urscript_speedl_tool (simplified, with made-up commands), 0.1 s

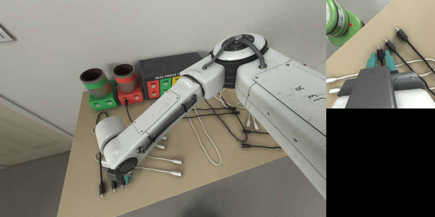R -145 474 26, -8 93 -37, -98 0 21, 27. Base. Head -14 54. Camera 497, 0 81 58, 100 0 0

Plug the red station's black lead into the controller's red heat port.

speedl(in_tool([-0.005, 0.001, 0.004, 0.00, 0.00, 0.00]), a=5)
rq_move(180)
set_base([0.000, 0.000, 0.00])
set_head([0.00, 0.00])
